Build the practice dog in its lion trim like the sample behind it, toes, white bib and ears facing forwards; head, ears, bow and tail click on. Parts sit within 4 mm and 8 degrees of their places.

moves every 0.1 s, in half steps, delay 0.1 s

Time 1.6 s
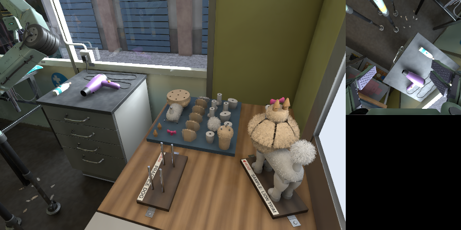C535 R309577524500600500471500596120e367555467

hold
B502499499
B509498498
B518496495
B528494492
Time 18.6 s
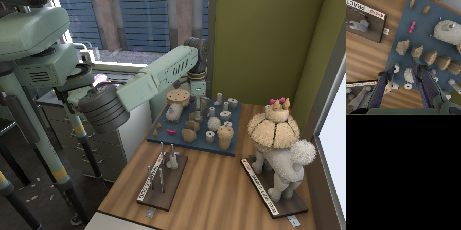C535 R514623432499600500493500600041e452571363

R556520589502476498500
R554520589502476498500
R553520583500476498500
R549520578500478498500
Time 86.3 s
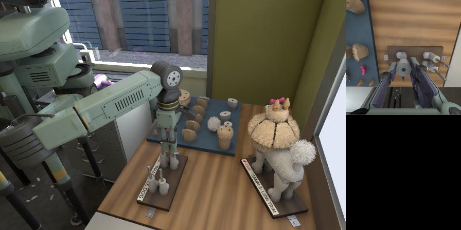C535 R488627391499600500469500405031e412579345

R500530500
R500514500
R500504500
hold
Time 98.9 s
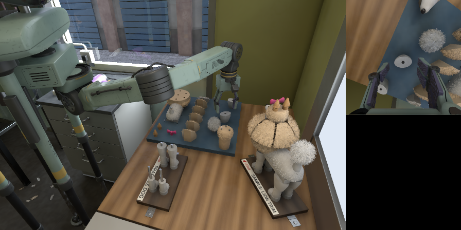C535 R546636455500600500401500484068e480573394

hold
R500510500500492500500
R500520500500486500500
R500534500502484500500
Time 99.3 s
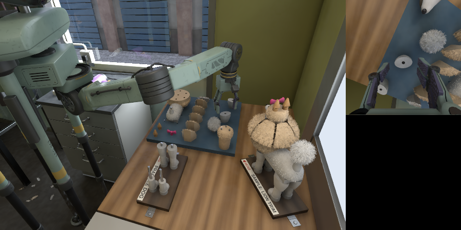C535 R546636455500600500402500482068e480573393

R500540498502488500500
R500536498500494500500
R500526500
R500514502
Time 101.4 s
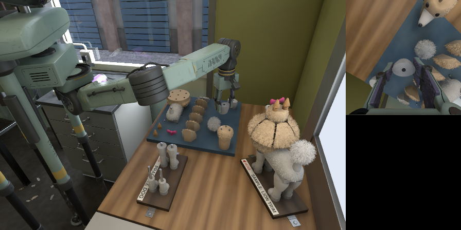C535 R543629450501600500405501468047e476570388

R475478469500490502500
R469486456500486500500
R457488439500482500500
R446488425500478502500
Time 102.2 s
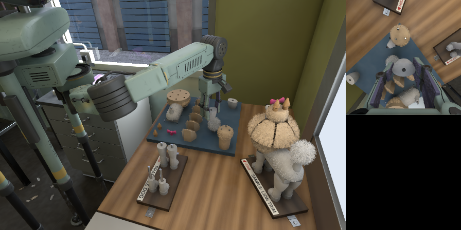C535 R524620425501600501417501444047e455567366

R439486417498474502500
R439484417498474502500
R441484417500474502500e422520457
R441486417500474502500
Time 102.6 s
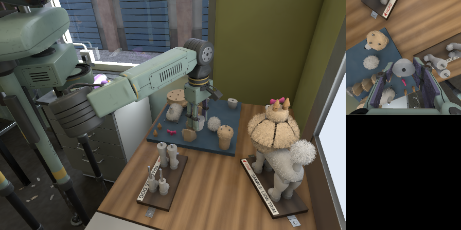C535 R511617407501600500430501429047e437568355

R441488417500474502500
R439490415500474502500
R439492417500476502500e411508482
R437494414500474502500e407498489
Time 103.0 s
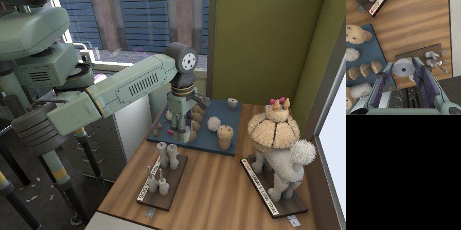C535 R498614389501600501445501416047e419573348

R439496417498474500500e412506492
R443498421500476500500e420500499
R452502430500478502500e429488506
R467512452498486502500
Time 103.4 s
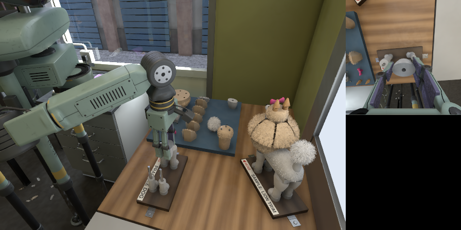C535 R484613371501600501462501408047e400574346

R482522478498494500500
R495518493500496500500
R498506498
hold
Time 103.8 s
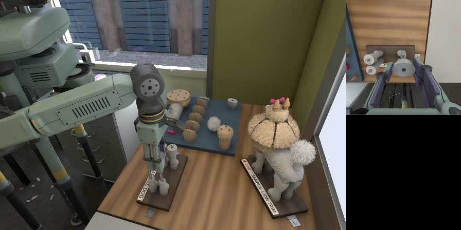C535 R480617364500600500469500405047e393575347

R500500500
hold
R502504502
R502508502
R502510502
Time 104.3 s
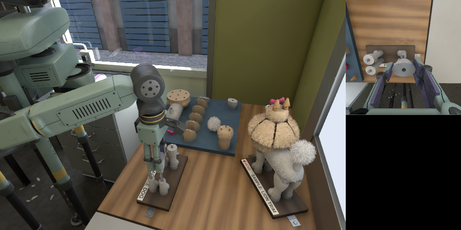C535 R480617364500600500469500405047e393575347

R500510500
R500510500
R500508500
hold
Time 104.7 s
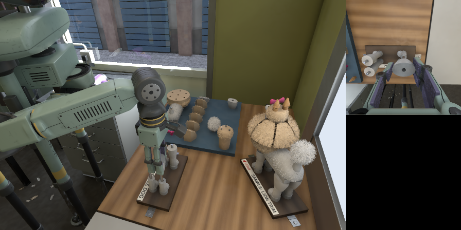C535 R480619365500600500469501405047e393576346

R500502500
hold
hold
R500514500
R500530500500500502500
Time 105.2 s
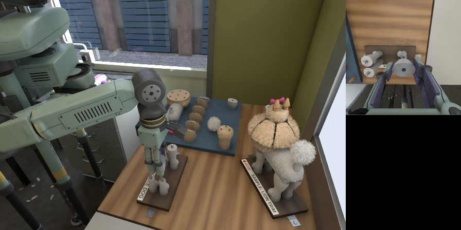C535 R480620365500600500469500405047e393576346

R500544500
R500548500
R500542500
R500528500
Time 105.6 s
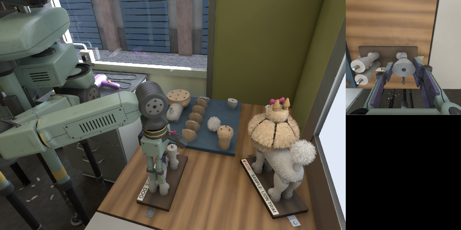C535 R480630365499600500469500405047e393580345

R500512500
hold
hold
R500502500500500500510
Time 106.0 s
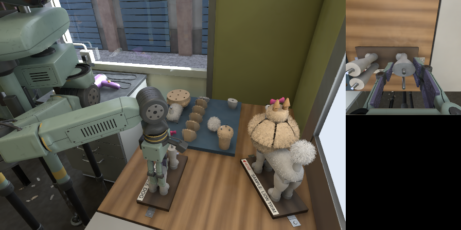C535 R480632365500600500469500405047e392582345

hold
hold
hold
hold
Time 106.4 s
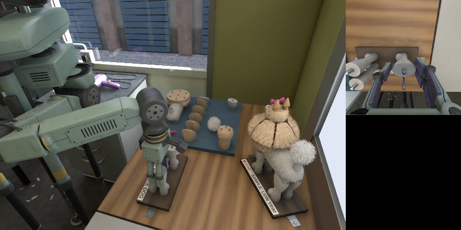C535 R480632365500600500469500405057e392582345

hold
R500480500
R502458502
R510438515500496500500
R522434533498492500511
R540452559500484500500
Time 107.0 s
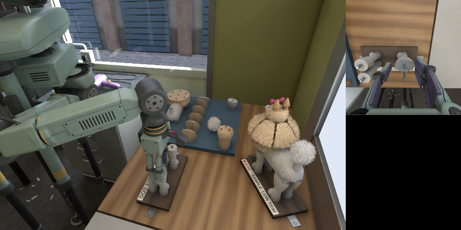C535 R481624366500600500470500405057e394578346

R552480576500478500500
R559500585500476500500
R560506589500476500500
R558508587500476500500
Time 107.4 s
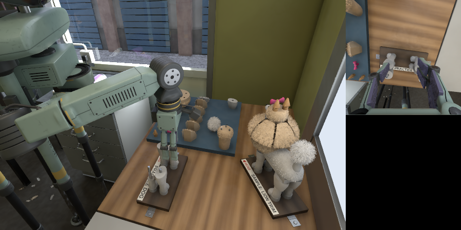C535 R491618381500600500484499401068e409573347

R557508585500476498500
R558508587502476498500
R558506587502476498500
R558506587500476498500
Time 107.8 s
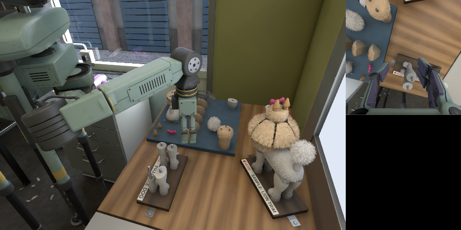C535 R504620400500600500502500400068e429571351

R559506585500476500500
R559508585500476500500
R558510587500476498500
R558512587500476498500
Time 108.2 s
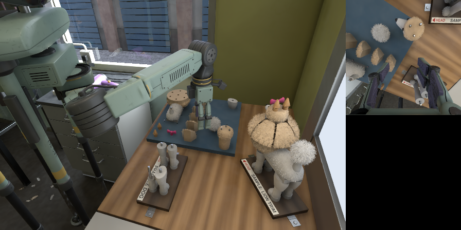C535 R517621418499600499520500402068e449571360

R559514585502476498500
R559514583502478498500
R559516585500476498500
R558516587500476498500
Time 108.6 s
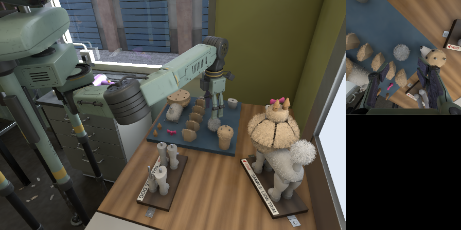C535 R530624437499600500537500407068e466573374

R557516583500478498500
R559516583500476498500
R559518585500476498500
R558518587500476498500
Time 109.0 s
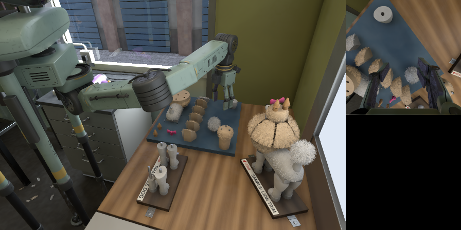C535 R542628456499600500554500416068e480576391

R557516583500476498500
R557516579500478498500
R552516572500480498500
R536520550500486498500
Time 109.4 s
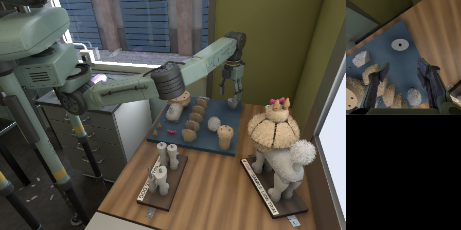C535 R555631475499600500568500426068e489580414

R523522529502492496500
R511516509502496498500
hold
hold
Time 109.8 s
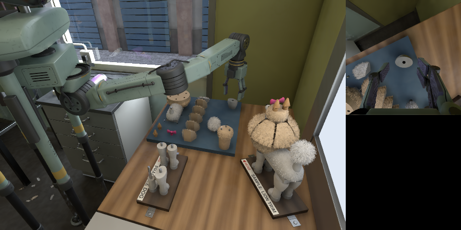C535 R560636482500600500573500432068e492583424

hold
R500520498500506498500
R500540498498508498500
R502548498498506500500
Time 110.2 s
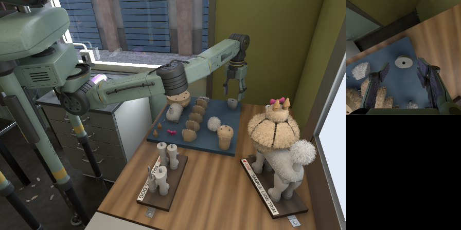C535 R560637482500600500572500431068e492584423

R502542498
R500526498
hold
hold
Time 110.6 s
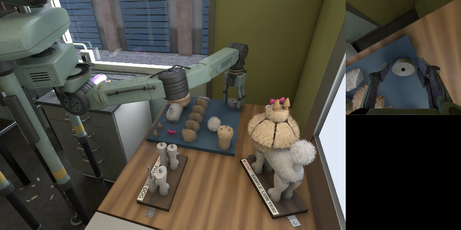C535 R561646482500600499570499429068e492587422

R500498500500500500476
hold
hold
hold
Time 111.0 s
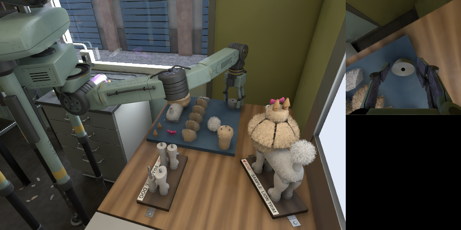C535 R561646482501600499570499429062e492587422

hold
hold
hold
hold
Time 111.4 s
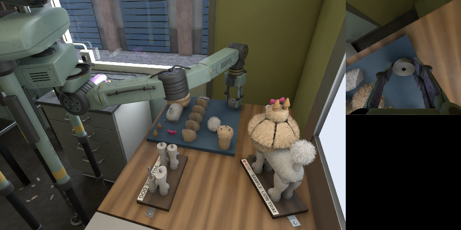C535 R561645482500600499570499429047e492587422

R498482498
R495460493500502500500
R479444473500508500500
R461442451502514500500
R447452432502518500500
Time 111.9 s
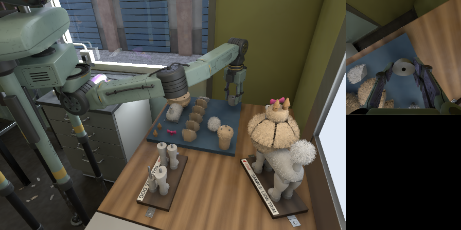C535 R559638479501600499568499427047e491583419

R440462423500522502500
R437470418500522502500
R437472420500522502500
R437472418500522502500e450484412
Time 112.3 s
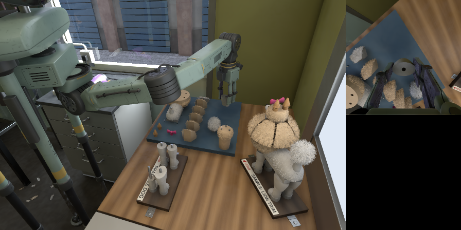C535 R546629464502600500557499418047e483577398

R435472416500524502500
R437476416500524502500
R435480418500522502500
R435482418500522502500
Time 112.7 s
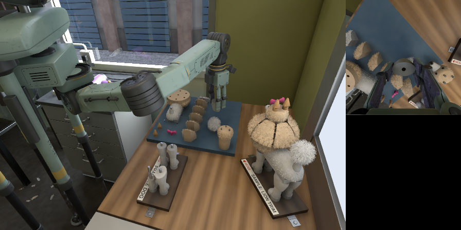C535 R532624446502600500542499409047e471573379

R435482416502524502500
R435484416502524502500
R435484416500522502500
R435484416500522502500
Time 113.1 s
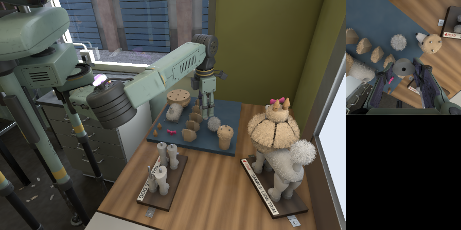C535 R518620428502600500526500403047e454570364

R435484416500524502500
R435484416500524502500
R435482416500524502500
R435484416500524502500
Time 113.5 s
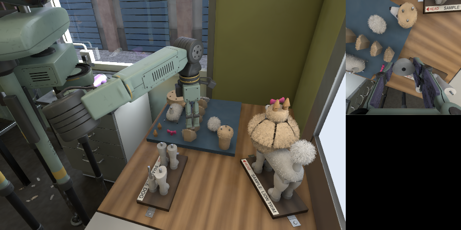C535 R504616410502600500509500400047e434569354

R435488414500522502500
R433492414500522502500
R435496418500522502500
R435498418500524502500e409520490
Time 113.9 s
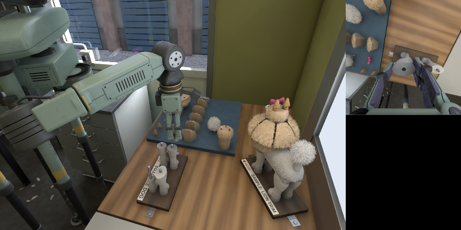C535 R490613392501600500491500400047e412570348

R435498416500524502500
R439498420500522500500e408496510
R446500429500518500500e413480518
R463512451500512502500e446492512
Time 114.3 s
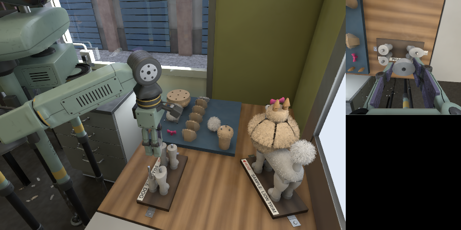C535 R476613374501600500474501403047e391573347

R483524474498508502500
R495520489
R498506500500500500500
hold
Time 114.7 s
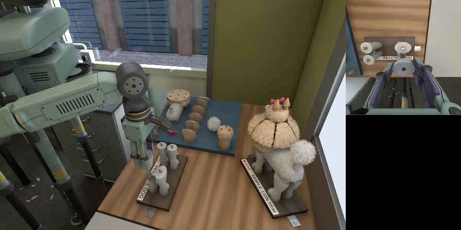C535 R470617367500600500468500405047e383572349

R500500500
hold
R502504502500502500500
R502508502
R502510502
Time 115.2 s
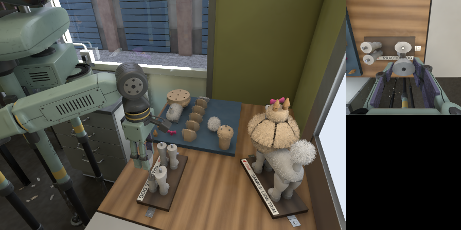C535 R470617367500600500468500405047e383573349

R502508502
R500508500
R500508500
hold
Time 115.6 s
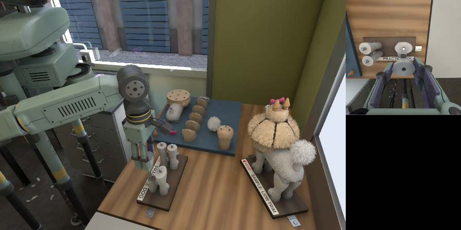C535 R471619368500600500467500405047e383574349

hold
R500500500
hold
R500502500
R500514500
R500530500
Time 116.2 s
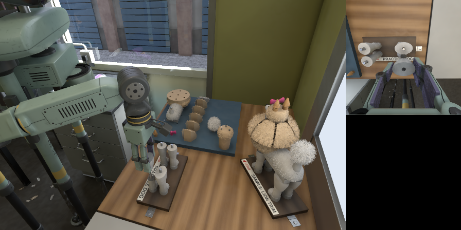C535 R471620368500600500467500405047e383574349

R500544500
R500548500
R500540500
R500530500
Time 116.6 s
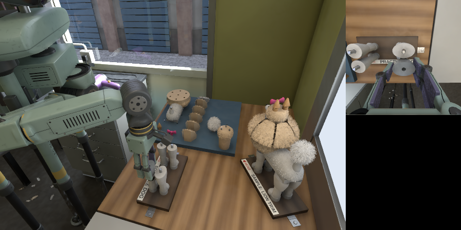C535 R471629368500600500467500405047e383578348

R500514500
hold
hold
R500502500500500500510
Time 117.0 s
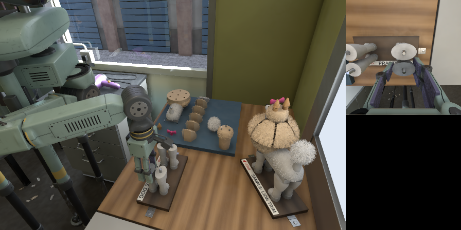C535 R471632368501600500467500405047e383579347

hold
hold
hold
hold
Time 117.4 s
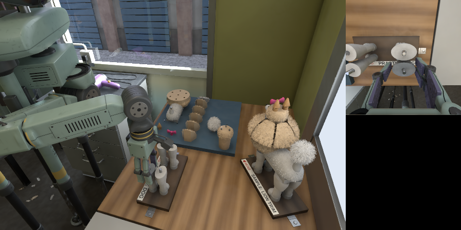C535 R471632368501600500467500405057e383580347

hold
R500480500
R500460502
R502442516500494500500
R506438537500484502521
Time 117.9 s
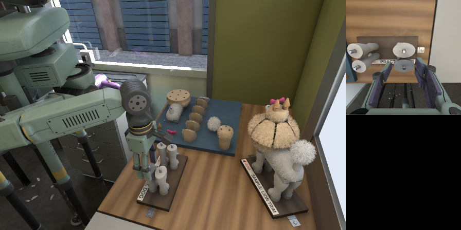C535 R471626368501600500468500405057e383578348

R513456564500470502500
R516482586500460500500
R517498599500454500500
R517506601502454500500
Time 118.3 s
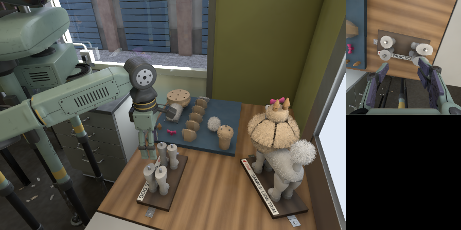C535 R473619383500600499491499400076e390572348

R518510603502454500500
R517510601502456500500
R517508599502456500500
R517508599500454500500
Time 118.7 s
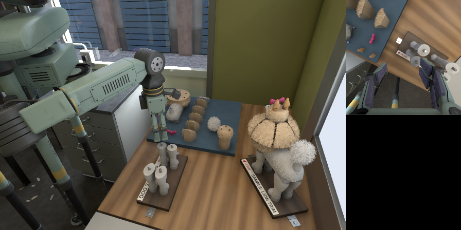C535 R477620405500600500525500403078e406571347

R519508601500454500500
R517508599502456500500
R517510601502454500500
R517508599502456500500
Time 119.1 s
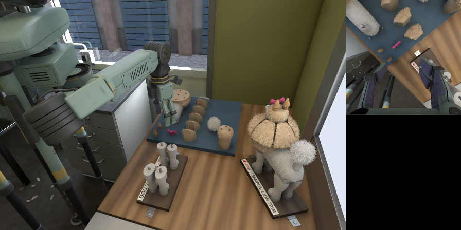C535 R481622427500600499557500418078e428569352

R519508599502456500500
R519508597500456500500
R517508597500456500500
R517508597502456500500
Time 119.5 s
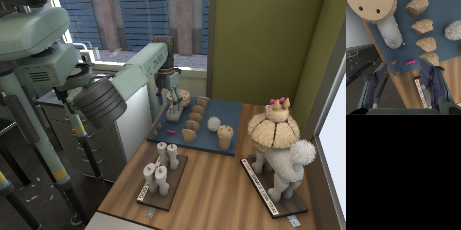C535 R485624449499600499581500442078e451567363

R515508594502458498500
R514508586502462498500
R510514557502474500500
R507518531502486500500
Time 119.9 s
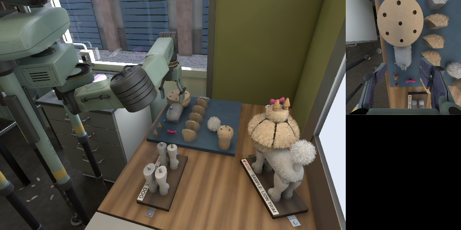C535 R488626468499600499595500468078e468567379

R503514512502494498500
hold
R500500498500500500500
R500500498
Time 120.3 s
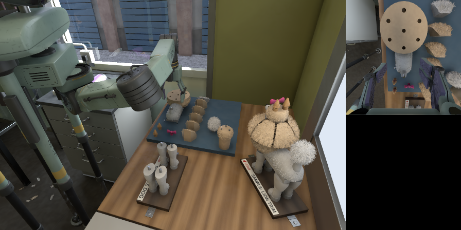C535 R489628471500600500596500473078e471569382

R500502500
R500514500
R500530498
R502544498
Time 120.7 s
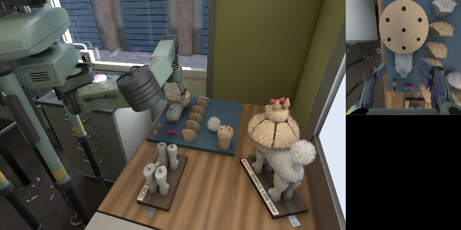C535 R489630470500600500596500473078e471569382

R500550498
R500552500
R500550500
R500544500
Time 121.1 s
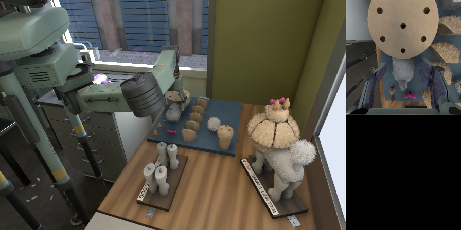C535 R489641470499600500596500473078e473574382

R500532500
R500516500
hold
hold
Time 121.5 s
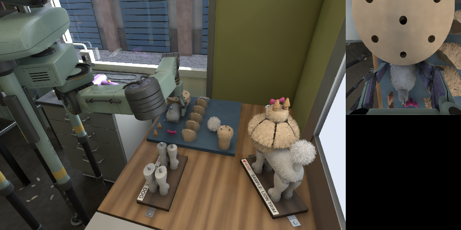C535 R489647470499600500596500473078e474577382

R500498500500500498466
hold
hold
hold
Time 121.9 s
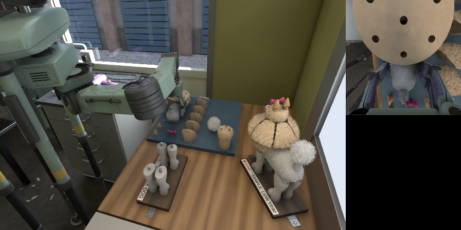C535 R489647470500600500596500473068e474577382

hold
hold
hold
hold
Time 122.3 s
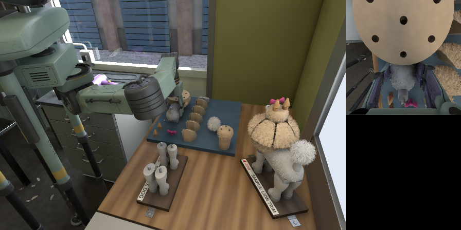C535 R489647470500600500596500473055e474577381

hold
hold
hold
hold
